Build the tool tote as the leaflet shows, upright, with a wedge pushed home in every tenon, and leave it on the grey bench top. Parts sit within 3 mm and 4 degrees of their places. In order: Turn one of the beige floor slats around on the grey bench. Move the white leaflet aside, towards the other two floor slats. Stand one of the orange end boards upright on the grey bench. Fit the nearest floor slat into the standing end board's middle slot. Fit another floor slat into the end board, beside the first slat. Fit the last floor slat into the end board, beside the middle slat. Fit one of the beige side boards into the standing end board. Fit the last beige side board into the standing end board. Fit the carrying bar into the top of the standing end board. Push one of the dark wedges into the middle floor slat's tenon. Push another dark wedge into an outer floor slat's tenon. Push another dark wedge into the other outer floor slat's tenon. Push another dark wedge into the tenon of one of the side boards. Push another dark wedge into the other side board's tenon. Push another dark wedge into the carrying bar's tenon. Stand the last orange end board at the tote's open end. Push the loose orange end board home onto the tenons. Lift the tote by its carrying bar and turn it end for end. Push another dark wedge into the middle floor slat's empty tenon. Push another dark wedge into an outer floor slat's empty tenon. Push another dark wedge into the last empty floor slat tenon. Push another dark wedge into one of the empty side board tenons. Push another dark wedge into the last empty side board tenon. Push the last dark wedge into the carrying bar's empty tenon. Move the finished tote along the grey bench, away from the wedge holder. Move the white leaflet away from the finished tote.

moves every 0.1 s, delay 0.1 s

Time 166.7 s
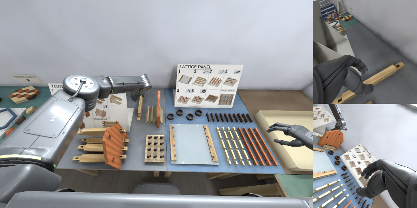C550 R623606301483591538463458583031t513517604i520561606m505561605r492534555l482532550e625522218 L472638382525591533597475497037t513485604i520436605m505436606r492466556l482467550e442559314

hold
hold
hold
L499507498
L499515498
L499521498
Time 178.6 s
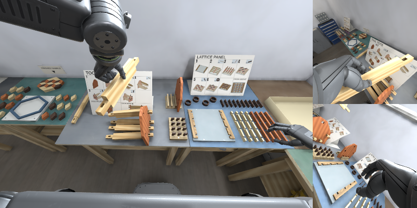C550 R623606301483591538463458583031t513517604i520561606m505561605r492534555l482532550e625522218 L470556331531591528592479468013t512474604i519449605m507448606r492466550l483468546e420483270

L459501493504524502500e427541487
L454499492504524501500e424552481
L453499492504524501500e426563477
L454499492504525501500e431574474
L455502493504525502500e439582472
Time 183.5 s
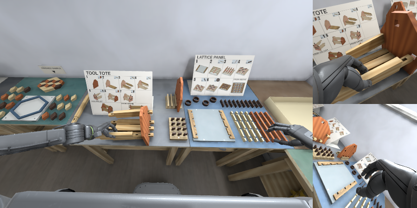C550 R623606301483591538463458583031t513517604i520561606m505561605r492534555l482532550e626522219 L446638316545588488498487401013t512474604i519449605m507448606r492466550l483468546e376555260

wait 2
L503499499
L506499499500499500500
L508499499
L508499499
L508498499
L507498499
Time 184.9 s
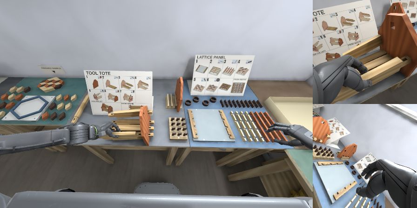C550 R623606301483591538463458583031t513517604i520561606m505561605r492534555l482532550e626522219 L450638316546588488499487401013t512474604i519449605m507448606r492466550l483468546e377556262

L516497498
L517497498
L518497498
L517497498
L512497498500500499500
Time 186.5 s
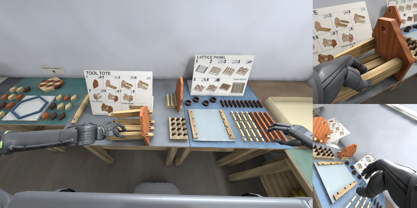C550 R623606301483591538463458583031t513517604i520561606m505561605r492534555l482532550e626522219 L459637316549586488498487401013t512474604i519449605m507448606r492466550l483468546e379559267

hold
Lt502480493i499511496m499511496l499500500
Lt501493498i500504499m500504499l499500500
Lt500501500i500499500m500499500l501500500
Lt500501500l501500500
Lt500501500i499498500m500498500
Lt500501500i500497500m500498500
Lt500505500i500494500m500494500r500500501l500500501
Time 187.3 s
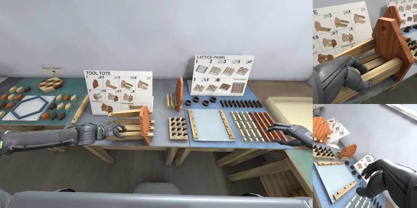C550 R623606301483591538463458583031t513517604i520561606m505561605r492534555l482532550e626522219 L459637316549586488498487401017t512477605i519447606m507446606r492466550l483468546e379559267

Lt501507500i501493500m500493499r500500503
Lt501505500m498495499r500500503l500499503
Lr500500503
Lr500499503
Lr500500502l500500501
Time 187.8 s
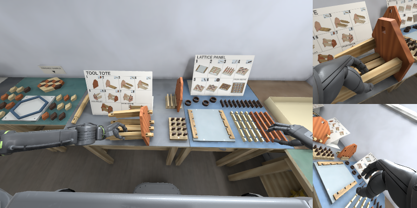C550 R623606301483591538463458583031t513517604i520561606m505561605r492534555l482532550e626522219 L459637316549586488498487401031t513483605i520440606m506439605r492466553l482468548e379559267

Lt500499500r500500502l500500501
Ll500500501
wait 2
L500491498
L499482499e497489497
L496473500
L490471501
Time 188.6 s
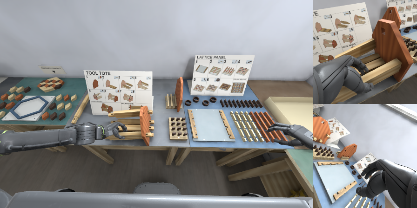C550 R623606301483591538463458583031t513517604i520561606m505561605r492534555l482532550e626522219 L459635316549586488498487401030t513482605i520439606m505439605r492466555l482468550e379558266

L474477504
L457485508
L443493511
L435498514
L432501514
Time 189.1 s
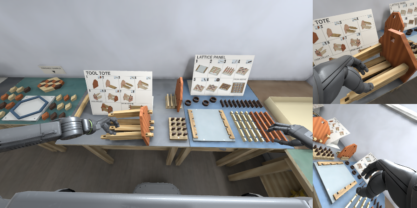C550 R623606301483591538463458583031t513517604i520561606m505561605r492534555l482532550e626522219 L447627318549586487498487401030t513482605i520439606m505439605r492466555l482468550e375552256

L432502514
L433502514
L435501514
L443501512
L454501509
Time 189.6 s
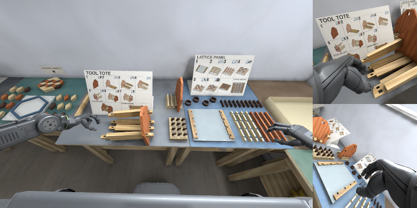C550 R623606301483591538463458583031t513517604i520561606m505561605r492534555l482532550e626522219 L420628324549586487498486401030t513482605i520439606m505439605r492466555l482468550e373550247

L471500505
hold
hold
L499500500
hold
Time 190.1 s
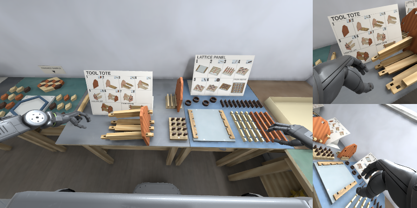C550 R623606301483591538463458583031t513517604i520561606m505561605r492534555l482532550e626522219 L408628326549586488498487401030t513482605i520439606m505439605r492466555l482468550e373550246

hold
hold
B502504500
B507515500
B514528500
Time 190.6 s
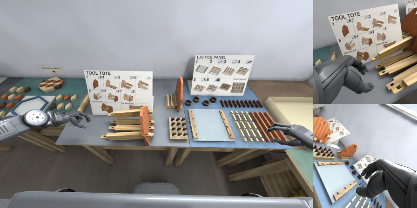C550 R623606302482591539463458583031t513517604i520561606m505561605r492534555l482532550e623522220 L408628327549587488498487401030t513482605i520439606m505439605r492466555l482468550e371550247

B519537499
B519537499
B514528500
B507514500
hold
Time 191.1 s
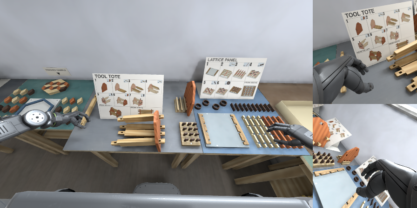C551 R624605301483591538462458583031t513517604i520561606m505561605r492534555l482532550e629522217 L409630326550586487498487401030t513482605i520439606m505439605r492466555l482468550e376550244

hold
hold
hold
hold
hold
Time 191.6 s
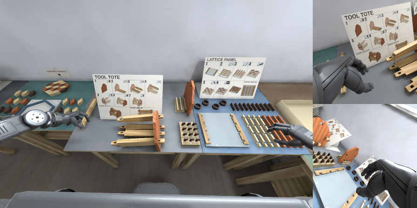C550 R622606302482591539463458583031t513517604i520561606m505561605r492534555l482532550e624522220 L408628327549587488498487401030t513482605i520439606m505439605r492466555l482468550e372550247

hold
hold
hold
hold
hold
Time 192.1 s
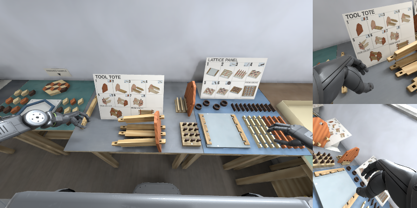C550 R623606301483591538463458583031t513517604i520561606m505561605r492534555l482532550e626522219 L408628326549586488498487401030t513482605i520439606m505439605r492466555l482468550e373550246

hold
L497501503500496500500t500505500i500495500m500496500
L495502506501492499500t500508500i500492500m500492500
L492503511502486499500
L489505515502481498500
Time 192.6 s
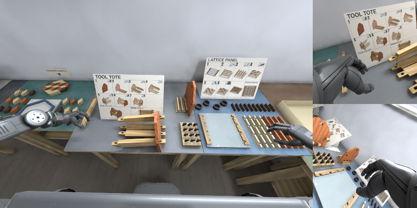C550 R623606301483591538463458583031t513517604i520561606m505561605r492534555l482532550e626522219 L408629328550586490502487401037t513486605i520435606m505436605r492466555l482468550e373550246

L487507518502478498500
L486507520502476498500
L486507521503476499500
L487506521503476499500
L487506520504476499500
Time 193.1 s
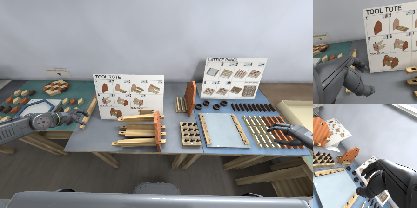C550 R623606301483591538463458583031t513517604i520561606m505561605r492534555l482532550e626522219 L403631335552585507530489405046t513490605i520432606m505431605r492466555l482468550e374551249

L487506520504476499500
L487505521504476499500
L487505522504475499500
L487505522504475500500
L487506522504475500500
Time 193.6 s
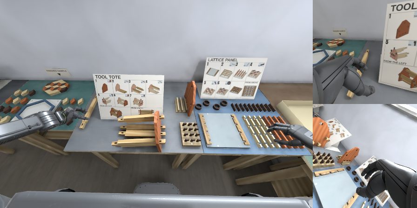C550 R623606301483591538463458583031t513517604i520561606m505561605r492534555l482532550e626522219 L397635345547583528562492422046t513490605i520432606m505431605r492466555l482468550e375554256

L487505522505475501500
L487505521504475501500
L488506521504475501500
L488506521504475501500
L488507521504475501500
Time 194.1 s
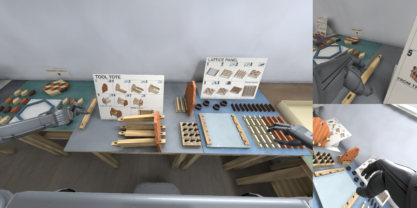C550 R623606301483591538463458583031t513517604i520561606m505561605r492534555l482532550e626522219 L392637354536582545583495444046t513490605i520432606m505431605r492466555l482468550e377558262

L488507521503476502500
L488507521503476502500
L488507521503475502500
L488508521503475502500e522515532
L489511519502477502500
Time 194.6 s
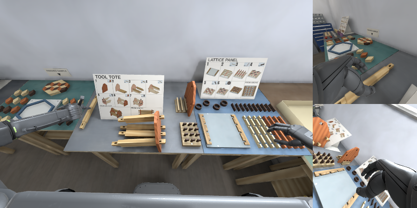C550 R623606301483591538463458583031t513517604i520561606m505561605r492534555l482532550e626522218 L387640363517580558597498474046t513490605i520432606m505431605r492466555l482468550e383564272

L492516515501483502500
L495520510501489502500
L497517504500494501500
hold
L499504499
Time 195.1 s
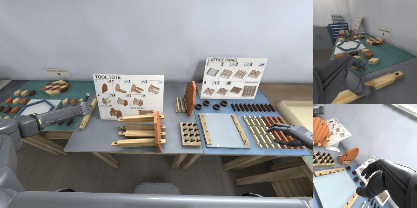C550 R623606301483591538463458583031t513517604i520561606m505561605r492534555l482532550e626522218 L383647369502579562600500497046t513490605i520432606m505431605r492466555l482468550e391571282

hold
hold
hold
L500507499e503509499
L500515499e506516498
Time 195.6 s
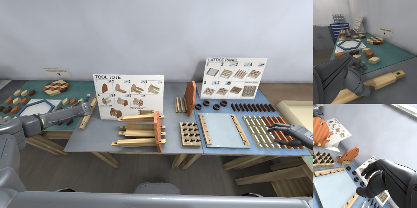C550 R623606301483591538463458583031t513517604i520561606m505561605r492534555l482532550e626522218 L383648370502579561600500497046t513490605i520432606m505431605r492466555l482468550e392572282

L500521498e509521498
L500522498e510522499
L500520498e510519499
L500518498e509517500
L500512499
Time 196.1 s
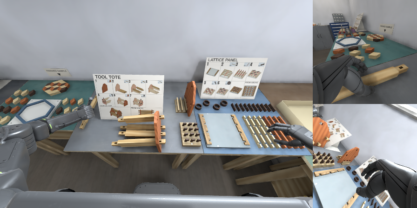C550 R623606301483591538463458583031t513517604i520561606m505561605r492534555l482532550e626522218 L383655369502579561600500497046t513490605i520432606m505431605r492466555l482468550e395578281

hold
Ll499500501
L500505500
Ll499499502
Lr499500500
Lt500495500i500505500m500505500l499500501
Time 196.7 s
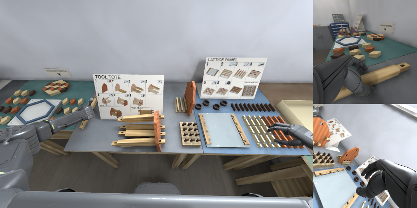C550 R623606301483591539463458583031t513517604i520561606m505561605r492534555l482532550e625522219 L382656370501580560600501497046t513490605i520432606m505431605r492466555l483467549e395580282

Ll499500501
Li500505500m500505500
Lt500496500i500506500m500505500
Lt500496500i500506500m500505500
Lt500496500i500506500m500505500
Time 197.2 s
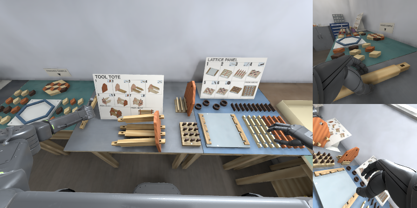C550 R623606301483591539463458583031t513517604i520561606m505561605r492534555l482532550e625522219 L382656370501580560600501497033t513484605i520439606m505438605r491466555l483467549e395580282

Lt500495500i500506500m500505500
Lt500495500i500506500m500505500
Lt500500499i500506500m500505500
Li500501499m500505500
Lt500492498i500505498m500502499
Lt501479495i499510497m499506497r500500498l499500499
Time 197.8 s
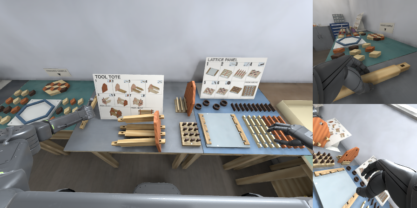C550 R623606301483591539463458583031t513517604i520561606m505561605r492534555l482532550e625522219 L382656370501580560600501498025t513483604i520445606m505445606r491466555l483467549e395580282

Lt503470490i498515495m499511494l499500498
Lt503468488i497516494m499512494r500500497
Ll500500498
Lr500500498
Li498515495m500511496r500500498l500500498
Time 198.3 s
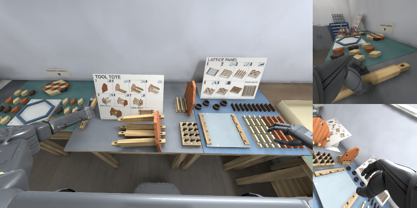C550 R623606301483591539463458583031t513517604i520561606m505561605r492534555l482532550e625522219 L382657370502580560600500497021t513481604i519447605m505447604r491466552l483466547e395580282

Lr500500498
hold
Lr500500498l499500498
Ll501503500
Li498512496l500503499
Ll500504499
Ll500504499
Lr500499499l500503500
Ll500501500
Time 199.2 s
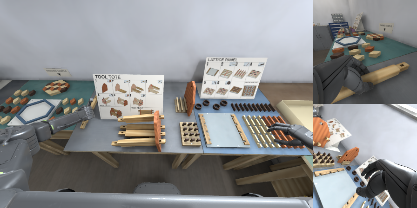C550 R623606301483591539463458583031t513517604i520561606m505561605r492534555l482532550e625522219 L382657370502579561600500496021t513481605i519447606m505447605r492467550l483470545e395580282

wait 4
L500495500
L500485500
L499467500501502500500
L499451499501506500500l499497501
L499439498501511500500i499512496l499496502
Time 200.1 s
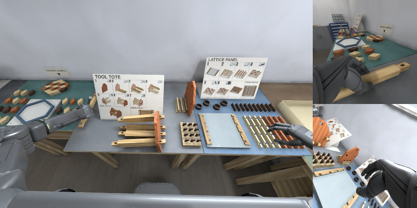C551 R623606301483591538463458583031t513517604i520561606m505561605r492534555l482532550e626522218 L383649369503579561600500495021t513479604i520446606m505446605r492466549l483470545e391576278

L499432498502514500500m499513494
L498429499502516500500t503471489l500497502e473461475
L498428499502517499500l501499501
L498428500502518499500m501515493l501501500
L499427499501518499500
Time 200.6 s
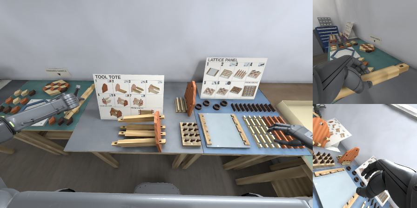C550 R623606301483591538463458583031t513517604i520561606m505561605r492534555l482532550e626522218 L383624369514578561597500477019t513477604i520446606m504444606r492466549l482466547e382564271

L499426499502518499500
L499426499502518499500
L502426499502518499500
L507428499502518499500
L521435499502518499500
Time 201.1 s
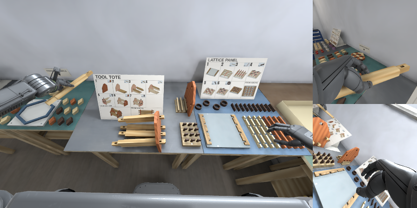C550 R623606301483591538463458583031t513517604i520561606m505561605r492534555l482532550e626522219 L383595370529577557589500454020t513477604i521446606m506444606r492466549l482467547e376553261

L536445499502518499500
L550462498501518499500
L561477496501518499500
L566489490501518499500
L567496483502518499500e500498502
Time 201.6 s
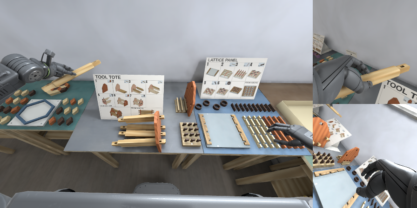C550 R623606301483591538463458583031t513517604i520561606m505561605r492534555l482532550e626522219 L401578369543576549575500434020t513477604i521446606m506444606r492466549l482467547e376550259

L564498474501518499500e498496496
L561499465501518498500
L556500458501518498500
L553501453501518498500
L551501450500518498500
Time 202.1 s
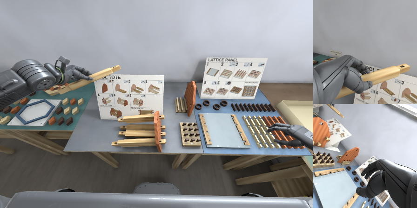C550 R623606301483591538463458583031t513517604i520561606m505561605r492534555l482532550e626522218 L426577357555574539557501418020t513477604i521446606m506444606r492466549l482467547e375548257

L550501449500518498500
L549501448500518498500
L549504449500518498500
L547513451500518498500
L543526455500518498500
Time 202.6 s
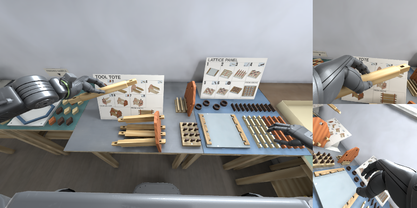C550 R623606301483591538463458583031t513517604i520561606m505561605r492534555l482532550e626522219 L447578337564573525535501406020t513477604i521446606m506444606r492466549l482467547e374547251

L533542465500518498500
L522556476499518498500
L512564486499518498500
L505566493500517498500
L502562497500515499500
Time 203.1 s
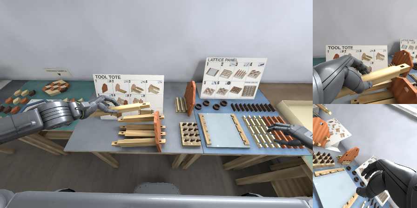C550 R623606301483591538463458583031t513517604i520561606m505561605r492534555l482532550e626522219 L458599326570571507509501400020t513477604i521446606m506444606r492466549l482467547e374552252

L502556498500511499500
L504548498500507500500
L505540498
L504526498
L502514498
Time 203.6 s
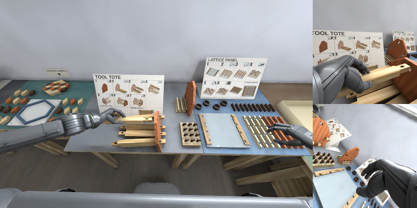C550 R623606301483591538463458583031t513517604i520561606m505561605r492534555l482532550e626522219 L460618326571571499498501400020t513477604i521446606m506444606r492466549l482467547e376559257

L501504498500500500500
hold
hold
hold
L500500499502499500500
L500499498504499499500
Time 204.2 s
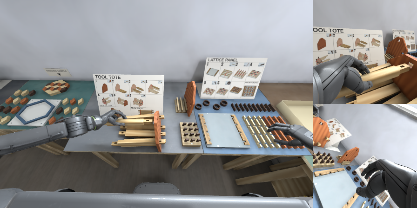C550 R623606301483591538463458583031t513517604i520561606m505561605r492534555l482532550e626522219 L460620325571571500498501400020t513477604i521446606m506444606r492466549l482467547e376560257

L500499497505499499500
L500499497506499499500
L500499497506498499500
L500499497507498499500
L500499497507498499500e500505494
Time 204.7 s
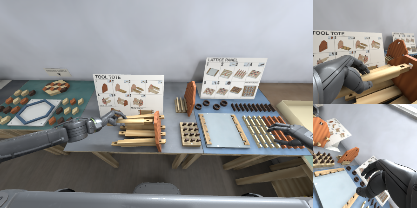C550 R623606301483591538463458583031t513517604i520561606m505561605r492534555l482532550e626522219 L460619325571570506500508400020t513477604i521446606m506444606r492466549l482467547e376562255

L500499497506498499500
L500499498505499499500
hold
hold
hold
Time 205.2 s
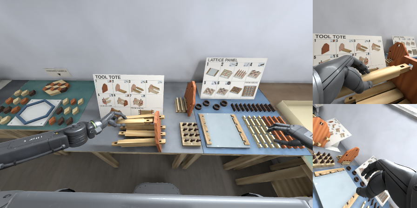C550 R623606301483591538463458583031t513517604i520561606m505561605r492534555l482532550e626523219 L461619325572568512502515401020t513477604i521446606m506444606r492466549l482467547e376564253

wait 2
L503498498
L506497498
L509497498
L509498498
L508498499
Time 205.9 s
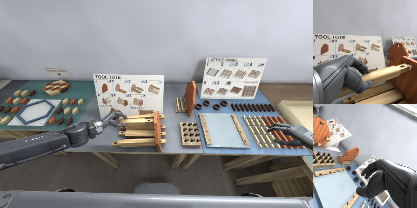C550 R623606301483591538463458583031t513517604i520561606m505561605r492534555l482532550e626523219 L462619325572568512502515401020t513477604i521446606m506444606r492466549l482467547e377565254

L507498499
hold
hold
hold
hold
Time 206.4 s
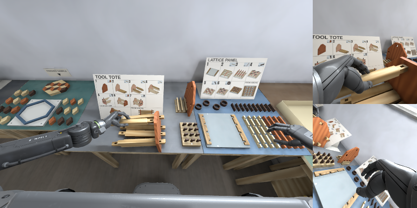C550 R623606301483591538463458583031t513517604i520561606m505561605r492534555l482532550e626523219 L465619325572568512502515401019t513477604i521446606m506444606r492466549l482467547e377566255

hold
L505499499
L511498498
L515497498
L517497498
L517497498500499499500
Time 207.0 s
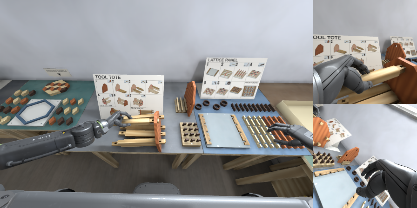C550 R623606301483591538463458583031t513517604i520561606m505561605r492534555l482532550e626523219 L468618324572568512502515401019t513477604i521446606m506444606r492466549l482467547e378568256

L516498498
L511498498
L506498498501500500500
hold
L500499499
